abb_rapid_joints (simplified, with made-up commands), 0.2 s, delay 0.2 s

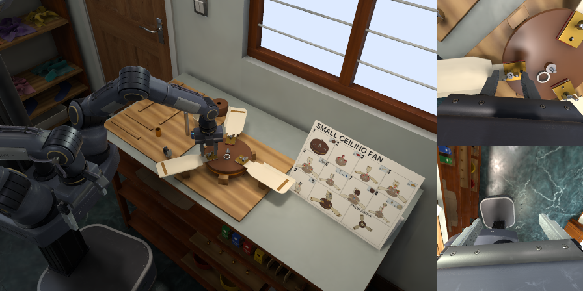R joints -4 7 15 90 -21 90 20, 395 -207 400, 0 0 -100, 0 -100 0, 110. L joints -21 55 -66 94 41 52 69, 477 362 108, 0 -1 -100, 86 51 0, 42. Torso joints 577. Base. Camera 948 -627 1201, -29 66 -69, 92 39 -1
T_ROB_R: MoveAbsJ [-3.9,6.7,14.9,90.4,-20.7,89.8,20.1], v10, fine, tool0;
T_ROB_R: g_MoveTo 110.0;
T_ROB_L: MoveAbsJ [-21.3,55.2,-66.0,93.5,40.8,52.3,69.5], v10, fine, tool0;
T_ROB_L: g_MoveTo 41.7;
Set_torso [577.4];
Set_base [0.0,0.0,0.0];

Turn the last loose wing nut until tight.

T_ROB_R: MoveAbsJ [-3.9,6.7,14.9,90.4,-20.6,89.8,20.1], v10, fine, tool0;
T_ROB_L: MoveAbsJ [-22.9,58.6,-70.6,93.5,46.3,55.0,88.7], v100, fine, tool0;
T_ROB_L: g_MoveTo 4.4;
Set_base [-0.1,0.0,0.0];
